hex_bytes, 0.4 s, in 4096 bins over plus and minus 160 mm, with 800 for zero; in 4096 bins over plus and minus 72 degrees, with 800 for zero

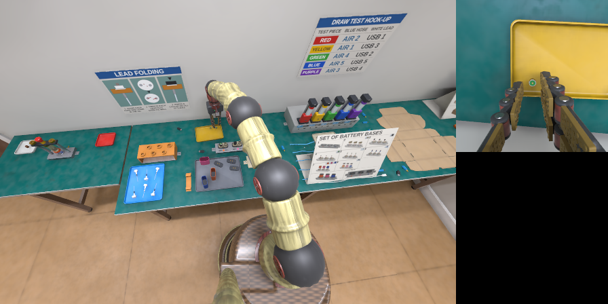R -75 869 729, 0 100 0, -96 0 -27, 24. Base. Camera 930, 0 86 51, 100 0 0

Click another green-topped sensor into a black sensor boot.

7FE7FD95A800800800D16800800800
